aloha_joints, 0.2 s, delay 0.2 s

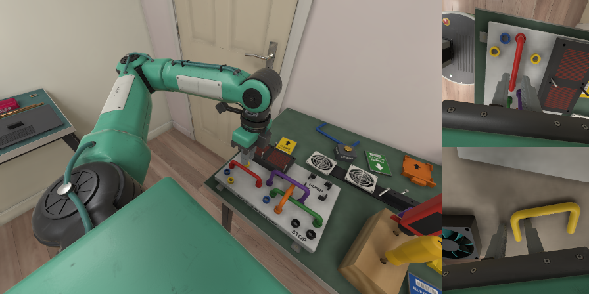R joints 84 84 -88 116 -89 102 13, 409 -484 15, -25 -8 -97, 32 -95 0, 28. L joints 99 55 -84 134 103 -96 -9, 395 209 112, -1 0 -100, 100 2 -1, 19. Torso joints 483. Base. Camera 113 54 476, 51 48 -71, 68 -73 0
[1.720, 0.967, -1.473, 2.345, 1.796, -1.671, -0.158, 0.17, 1.467, 1.462, -1.530, 2.018, -1.546, 1.772, 0.235, 0.25, 0.483, 0.000, 0.000, 0.000]

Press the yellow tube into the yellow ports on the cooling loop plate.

[1.719, 0.967, -1.474, 2.346, 1.795, -1.671, -0.158, 0.17, 1.467, 1.462, -1.530, 2.022, -1.552, 1.771, 0.240, 0.00, 0.483, 0.000, 0.000, 0.000]
